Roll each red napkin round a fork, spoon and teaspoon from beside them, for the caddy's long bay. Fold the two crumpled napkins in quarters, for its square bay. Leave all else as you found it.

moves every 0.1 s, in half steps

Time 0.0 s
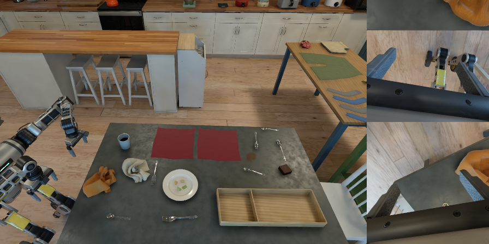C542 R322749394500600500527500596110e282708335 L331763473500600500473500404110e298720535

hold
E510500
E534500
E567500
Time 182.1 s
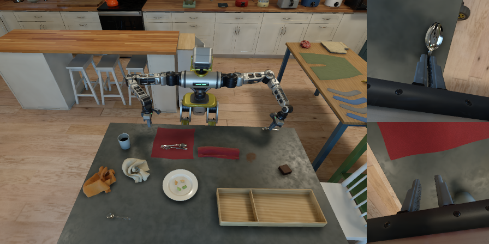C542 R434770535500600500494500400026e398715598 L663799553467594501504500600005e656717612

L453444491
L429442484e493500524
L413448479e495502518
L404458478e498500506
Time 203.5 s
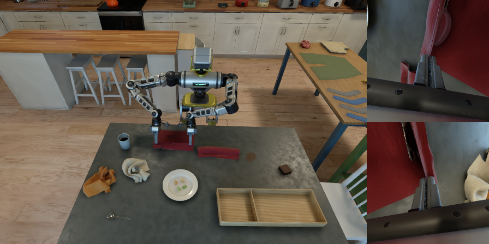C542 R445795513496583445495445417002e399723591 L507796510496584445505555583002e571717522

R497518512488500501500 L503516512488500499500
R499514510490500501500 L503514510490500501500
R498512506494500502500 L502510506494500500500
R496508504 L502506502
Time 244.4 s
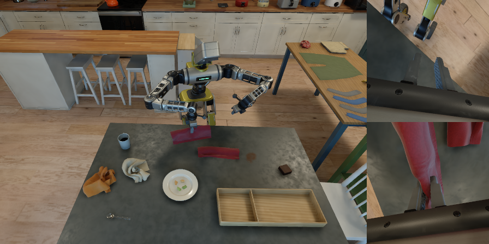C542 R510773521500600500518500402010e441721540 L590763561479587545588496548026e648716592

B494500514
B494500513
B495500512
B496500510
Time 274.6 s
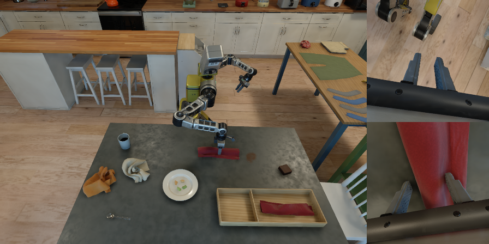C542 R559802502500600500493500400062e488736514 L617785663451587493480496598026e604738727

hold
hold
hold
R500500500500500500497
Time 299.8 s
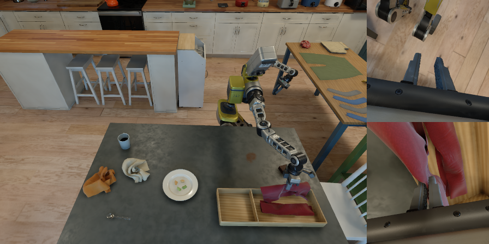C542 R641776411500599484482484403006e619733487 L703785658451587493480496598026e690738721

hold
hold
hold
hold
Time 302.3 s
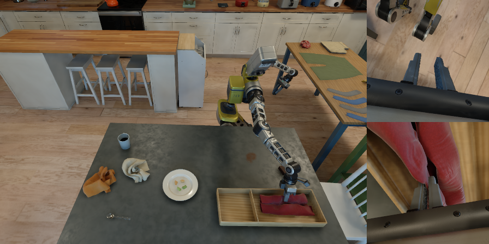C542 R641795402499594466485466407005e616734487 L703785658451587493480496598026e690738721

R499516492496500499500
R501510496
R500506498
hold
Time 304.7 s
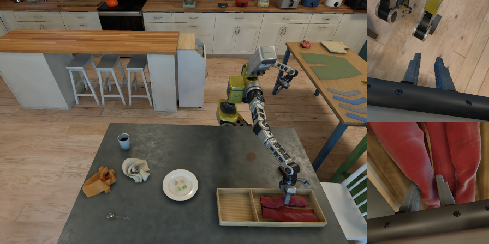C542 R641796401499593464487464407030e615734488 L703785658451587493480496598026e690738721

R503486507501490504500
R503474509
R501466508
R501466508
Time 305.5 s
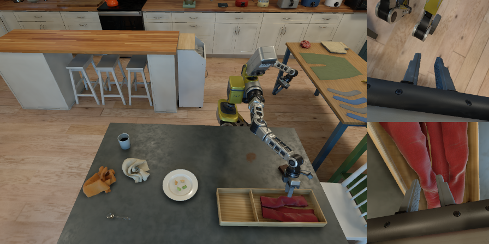C542 R643782405499593464491464407030e610730489 L703785658451587493480496598026e690738721

R507468509
R507468509
R507468509
R507468509
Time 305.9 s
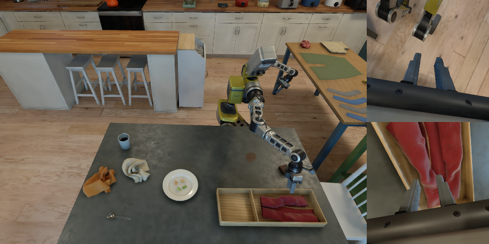C542 R644775407499593464491464407030e608728490 L703785658451587493480496598026e690738721

R507472509498500502500
R505478507
R501486504
hold
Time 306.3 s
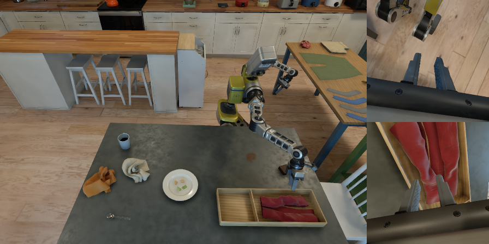C542 R645771409499593463491463408030e607726490 L703785658451587493480496598026e690738721

hold
R502502498500500498540
R501502494499504496540
R502502490495512491532
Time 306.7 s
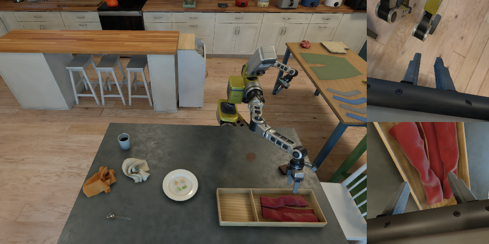C542 R645771408500593462488462408080e607727490 L703785658451587493480496598026e690738721

R500502486494518487500
R501502482491522482500e492506501
R501502482491526480500e489510502
R501502482491526480500
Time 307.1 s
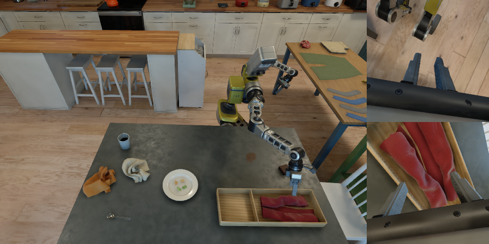C542 R645771405504590457470460414079e606728490 L703785658450587493480496598026e690738721

R501504480491526480500
R501506480491526480500
R499506480491524482500
R499506480489524482500
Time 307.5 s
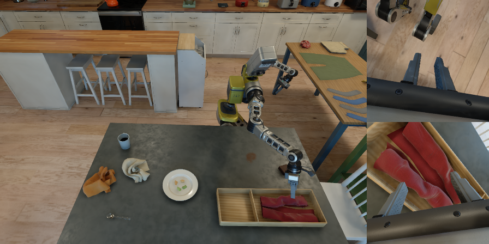C542 R645773400508585448445460426079e605728490 L703785658451587493480496598026e690738721

R499506480489526480500
R499506480491526480500
R499506480491524480500
R499506480491524480500
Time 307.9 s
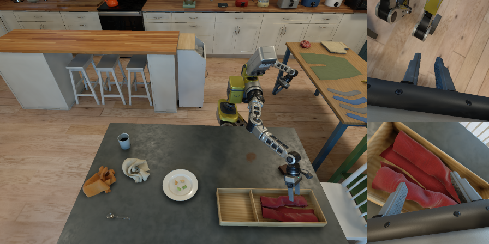C542 R645774395510580440427465442079e604729491 L703785658451587493480496598026e690738721

R497506479491526482500
R499508480491526482500
R499510480491526480500
R497508479489526480500
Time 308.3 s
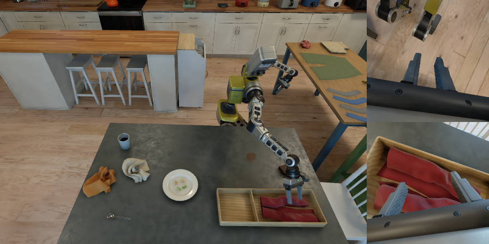C542 R645776390508574433412474460079e605730490 L703785658451587493480496598026e690738721

R497510479489524480500
R499510480491524482500
R497512479491526482500
R498514477491526480500
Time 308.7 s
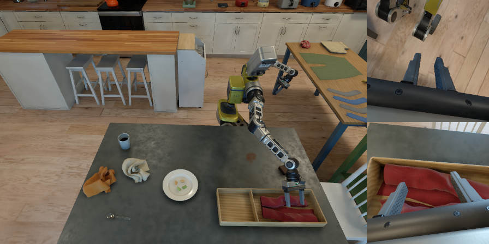C542 R644778386505568427404483477079e607731489 L703785658451587493480496598026e690738721

R496514475491526480500
R498516475491524480500
R498524473493522483500
R497530471494520487500
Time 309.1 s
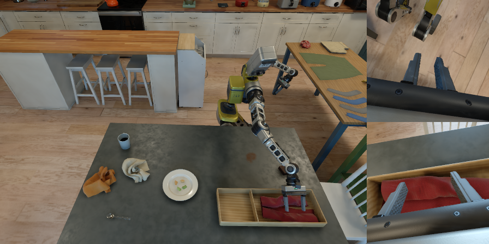C542 R644783380500562422400498498079e614734488 L703785658451587493480496598026e690738721

R498530475495512493500
R497524481
R498514489
hold
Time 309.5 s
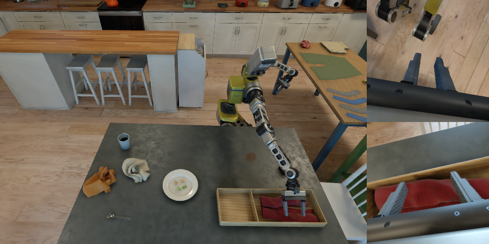C542 R643788377499561421400500501079e621738487 L703785658451587493480496598026e690738721

hold
hold
R502506500
R502514498
R504518499
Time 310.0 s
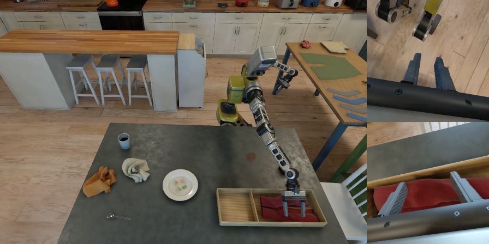C542 R643788377499561421400500501079e623738487 L703785658451587493480496598026e690738721

R504518499
R502516498502500498500
R502516498
R502508500500500500500
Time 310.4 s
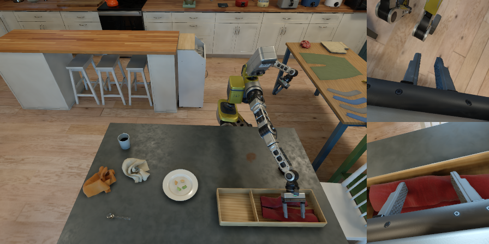C542 R644792376499562422400500501079e626741487 L703785658451587493480496598026e690738721

hold
R500500500
hold
hold
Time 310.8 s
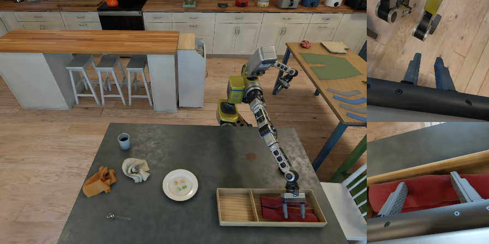C542 R644793376499562421400500501079e626741487 L703785658451587493480496598026e690738721

hold
hold
hold
R500502500
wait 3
R500502500
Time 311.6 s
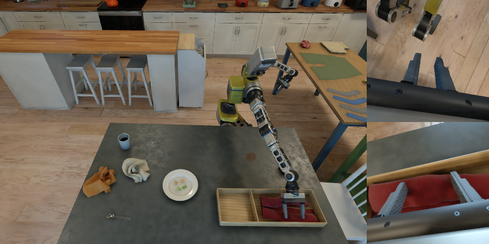C542 R644793376499562421400500501079e626741487 L703785658451587493480496598026e690738721

R500506500
R500508500
R500510502
R500510502
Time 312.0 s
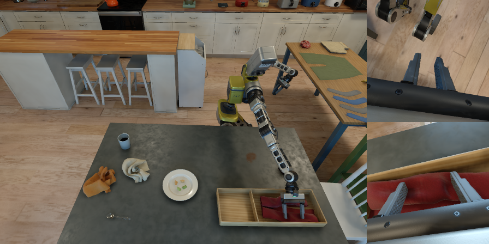C542 R644795376499561421400500501079e627741487 L703785658451587493480496598026e690738721

R500512500
R502512500
R502500500
R504500503
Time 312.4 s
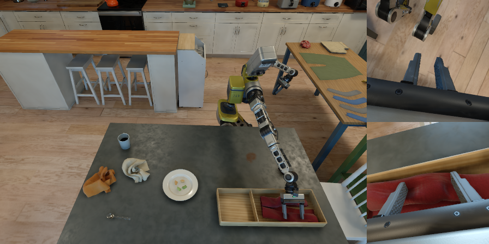C542 R644795376499561421400500501079e627742487 L703785658451587493480496598026e690738721

hold
hold
hold
hold
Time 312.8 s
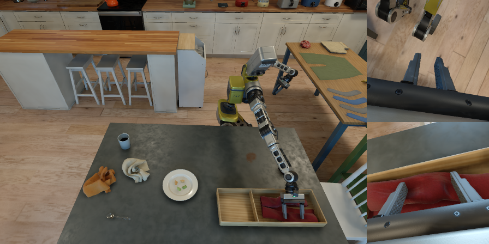C542 R644795376499562421400500501079e627742487 L703785658451587493480496598026e690738721

hold
R501502504
R501500508502500498500
R502502511506500499500
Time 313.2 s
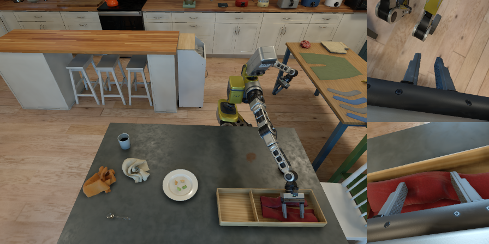C542 R644795377499562422400500501079e625741487 L703785658451587493480496598026e690738721

R502502512
R502502512506500499500
R500502512506500499500
R500502512506500499500
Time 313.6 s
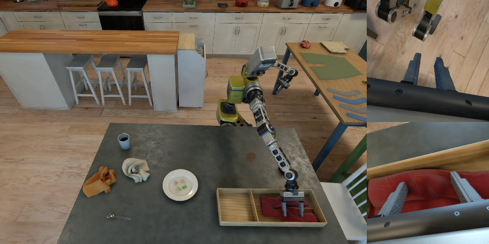C542 R644795380499566425400500501079e623739487 L703785658451587493480496598026e690738721

R500502512
R500502512504500501500
R500502512506500501500
R502502512506500499500
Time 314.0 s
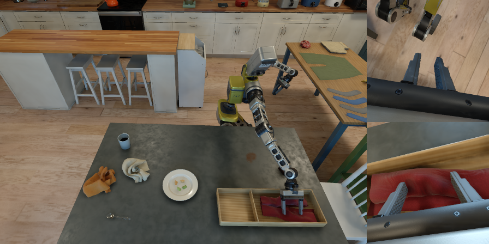C542 R644795382499568426400500501079e620737487 L703785658451587493480496598026e690738721

R502502512506502499500
R502502514506502499500
R500502514504500499500
R500502512504500499500
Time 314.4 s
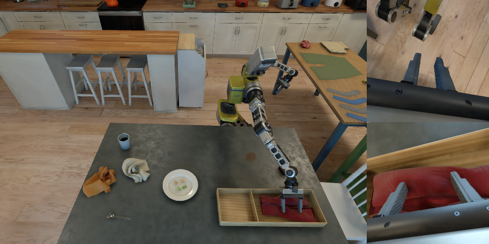C542 R644795385499570429400500501079e617735487 L703785658451587493480496598026e690738721

R502502512506500499500
R500502512
R500502510504500499500
R499500508
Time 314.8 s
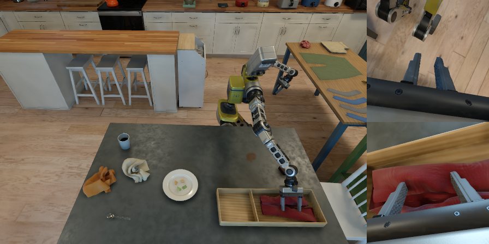C542 R645795388499573431400500501079e615734488 L703785658451587493480496598026e690738721

hold
hold
hold
R499502504504500501500
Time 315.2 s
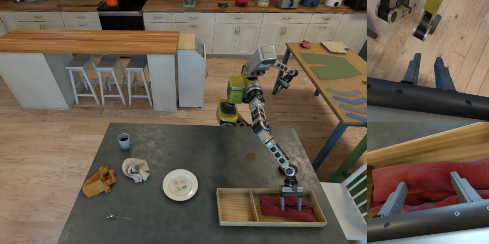C542 R645795388499573432400500501079e615734488 L703785658451587493480496598026e690738721

R501504508506500501500
R502504514506500501500
R499502518508500501500
R499498518508500499500
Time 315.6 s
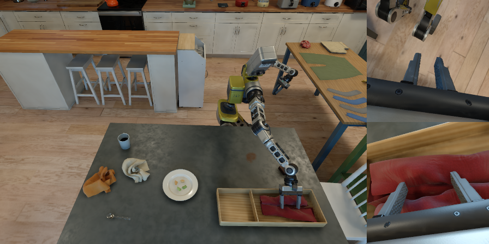C542 R645796391499577436400500501079e614733488 L703785658451587493480496598026e690738721

R502492514508500499500
R500484510
R499478506
R500476502502500500500
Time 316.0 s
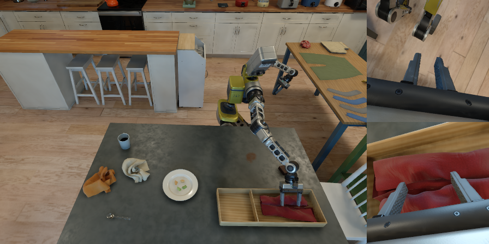C542 R645792393499579438400500502079e611732488 L703785658451587493480496598026e690738721

R500476502
R499476504
R499474504
R499476504498500500500
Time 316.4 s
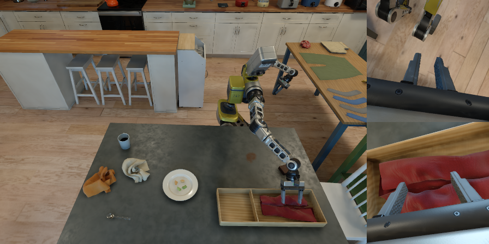C542 R645786394499579439400500501079e610730489 L703785658451587493480496598026e690738721

R500476502
R500476502
R499476504e489498504
R499476504498500500500e487500504
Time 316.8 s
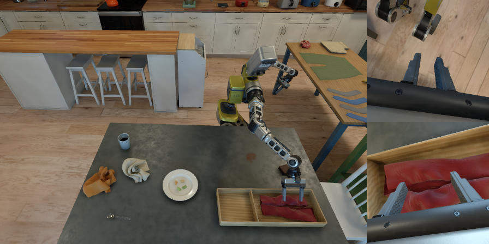C542 R645781395499579438400500501079e607729490 L703785658451587493480496598026e690738721

R500476502
R498476502498500500500
R499476504
R499476504498500500500
